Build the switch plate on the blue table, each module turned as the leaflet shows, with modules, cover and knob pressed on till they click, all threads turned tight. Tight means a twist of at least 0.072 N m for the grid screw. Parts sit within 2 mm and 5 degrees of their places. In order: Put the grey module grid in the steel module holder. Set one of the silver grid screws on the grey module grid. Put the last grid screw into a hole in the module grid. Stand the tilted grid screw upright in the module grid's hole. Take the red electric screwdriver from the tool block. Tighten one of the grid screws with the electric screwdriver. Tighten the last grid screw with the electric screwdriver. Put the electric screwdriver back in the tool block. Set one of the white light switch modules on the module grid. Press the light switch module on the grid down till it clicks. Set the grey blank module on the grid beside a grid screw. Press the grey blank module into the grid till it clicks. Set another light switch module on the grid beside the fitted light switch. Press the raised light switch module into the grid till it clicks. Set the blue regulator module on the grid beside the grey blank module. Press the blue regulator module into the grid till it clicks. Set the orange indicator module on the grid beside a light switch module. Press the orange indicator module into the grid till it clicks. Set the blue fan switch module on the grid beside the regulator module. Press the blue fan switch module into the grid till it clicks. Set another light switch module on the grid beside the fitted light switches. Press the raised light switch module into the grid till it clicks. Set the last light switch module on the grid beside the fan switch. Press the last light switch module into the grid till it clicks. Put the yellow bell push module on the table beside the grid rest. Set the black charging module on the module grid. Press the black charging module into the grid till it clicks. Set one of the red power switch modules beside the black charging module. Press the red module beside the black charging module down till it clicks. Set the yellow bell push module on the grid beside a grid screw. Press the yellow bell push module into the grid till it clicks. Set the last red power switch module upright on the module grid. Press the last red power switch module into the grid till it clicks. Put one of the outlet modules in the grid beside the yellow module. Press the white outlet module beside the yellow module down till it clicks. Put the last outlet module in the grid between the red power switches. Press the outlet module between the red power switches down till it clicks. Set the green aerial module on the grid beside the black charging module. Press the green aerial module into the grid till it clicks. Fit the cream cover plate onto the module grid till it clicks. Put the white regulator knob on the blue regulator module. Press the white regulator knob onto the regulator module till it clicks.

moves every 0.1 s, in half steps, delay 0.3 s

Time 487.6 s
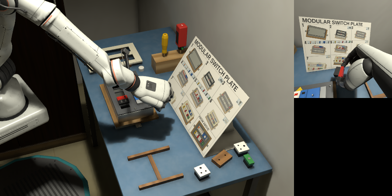C542 R510753534507592538599499486023t521535677i522596678m509564589r485560580l469559573e390636527

R468470534473488503500
R468476534473490503500
R468480531473490503500
R469482532473490503500
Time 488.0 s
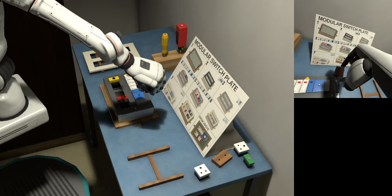C542 R503746541503598518600498494023t521535677i522596678m509564589r485560580l469559573e378633532

R468488534473490503500
R464494536472490502500
R463498537471490499500
R463502537471488499500
